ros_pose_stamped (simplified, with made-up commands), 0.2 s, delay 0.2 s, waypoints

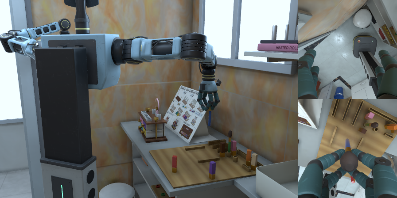R 300 -518 252, 0 -1 -100, -50 -86 1, 8, tips 18 -10 130, 19 14 130, -19 5 130, -19 -6 130. L 353 335 451, 0 0 -100, 0 -100 0, 112, tips 19 66 131, 19 -66 131, -19 -66 131, -19 66 131. Base. Camera -952 -696 568, 91 35 -21, 36 -93 -1
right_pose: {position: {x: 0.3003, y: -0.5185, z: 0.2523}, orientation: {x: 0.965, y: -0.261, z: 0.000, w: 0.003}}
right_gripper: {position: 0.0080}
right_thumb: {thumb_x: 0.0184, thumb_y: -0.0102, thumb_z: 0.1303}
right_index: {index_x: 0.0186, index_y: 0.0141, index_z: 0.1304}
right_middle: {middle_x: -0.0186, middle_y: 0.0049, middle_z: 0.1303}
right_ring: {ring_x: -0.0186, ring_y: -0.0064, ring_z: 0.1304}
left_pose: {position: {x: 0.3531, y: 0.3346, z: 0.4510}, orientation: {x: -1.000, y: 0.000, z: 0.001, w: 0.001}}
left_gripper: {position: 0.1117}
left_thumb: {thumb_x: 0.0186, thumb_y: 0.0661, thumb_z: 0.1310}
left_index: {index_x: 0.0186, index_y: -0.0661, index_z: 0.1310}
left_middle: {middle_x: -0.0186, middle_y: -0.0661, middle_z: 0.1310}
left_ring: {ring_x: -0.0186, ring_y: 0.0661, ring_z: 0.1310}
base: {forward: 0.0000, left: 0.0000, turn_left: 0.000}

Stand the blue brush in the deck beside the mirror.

right_pose: {position: {x: 0.3320, y: -0.4505, z: 0.2787}, orientation: {x: 0.943, y: -0.332, z: -0.001, w: -0.001}}
right_gripper: {position: 0.0000}
right_thumb: {thumb_x: 0.0184, thumb_y: -0.0030, thumb_z: 0.1267}
right_index: {index_x: 0.0186, index_y: 0.0023, index_z: 0.1259}
right_middle: {middle_x: -0.0186, middle_y: -0.0072, middle_z: 0.1242}
right_ring: {ring_x: -0.0186, ring_y: 0.0049, ring_z: 0.1249}
left_pose: {position: {x: 0.3531, y: 0.3340, z: 0.4510}, orientation: {x: -1.000, y: 0.000, z: 0.000, w: 0.000}}
base: {forward: 0.0000, left: -0.0001, turn_left: -0.001}
